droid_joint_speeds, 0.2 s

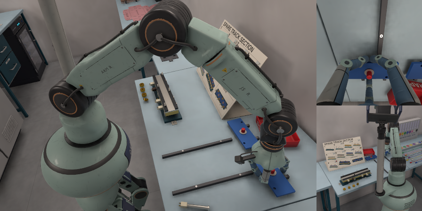R joints 28 47 85 4 44 -91, 501 -274 21, 0 0 -100, 50 87 0, 45, tips 0 -10 147, 8 5 147, -62 36 147. Torso joints 308. Base. Camera 179 -620 677, 7 77 -63, 97 -20 -13

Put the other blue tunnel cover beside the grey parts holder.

[0.01, -0.05, 0.06, 0.00, 0.00, -0.01, 0.69, 0.000, 0.000, 0.000, 0.000, 0.000, 0.000, 0.000, 0.000, 0.000, 0.000, 0.000, 0.000, 0.00]
